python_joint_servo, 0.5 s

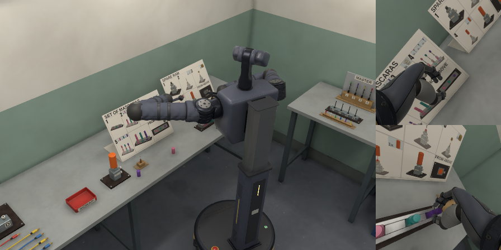R joints 73 35 -98 111 31 -88 107, 526 -133 98, 4 0 -100, 92 -39 4, 20, tips 14 29 124, 25 64 125, 7 63 124, -10 43 56, -22 41 52. L joints 104 72 -123 129 43 -56 75, 468 281 169, 0 -1 -100, -100 0 0, 31, tips 15 -24 125, 24 -70 125, 7 -70 125, -10 -41 66, -22 -39 60. Torso joints 725. Base. Camera -1286 996 1494, 72 -36 -59, -45 -89 0
right.servo_j([1.270, 0.613, -1.718, 1.931, 0.548, -1.529, 1.871])
right.gripper.move(0.020)
right.move_thumb(0.014, 0.029, 0.124)
right.move_index(0.025, 0.064, 0.125)
right.move_middle(0.007, 0.063, 0.124)
right.move_ring(-0.010, 0.043, 0.056)
right.move_little(-0.022, 0.041, 0.052)
left.servo_j([1.821, 1.251, -2.153, 2.249, 0.759, -0.976, 1.304])
left.gripper.move(0.031)
left.move_thumb(0.015, -0.024, 0.125)
left.move_index(0.024, -0.070, 0.125)
left.move_middle(0.007, -0.070, 0.125)
left.move_ring(-0.010, -0.041, 0.066)
left.move_little(-0.022, -0.039, 0.060)
torso.move(0.725)
base.move(0.000, 0.000, 0.000)

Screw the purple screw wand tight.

right.servo_j([1.474, 0.849, -1.959, 1.909, 0.791, -0.606, 0.879])
right.gripper.move(0.025)
right.move_thumb(0.015, 0.027, 0.125)
right.move_index(0.024, 0.067, 0.125)
right.move_middle(0.007, 0.067, 0.125)
right.move_ring(-0.010, 0.041, 0.063)
right.move_little(-0.022, 0.040, 0.058)
left.servo_j([1.818, 1.250, -2.154, 2.246, 0.755, -0.974, 1.306])
left.move_thumb(0.014, -0.024, 0.125)
left.move_ring(-0.010, -0.040, 0.065)
left.move_little(-0.021, -0.039, 0.060)
torso.move(0.726)
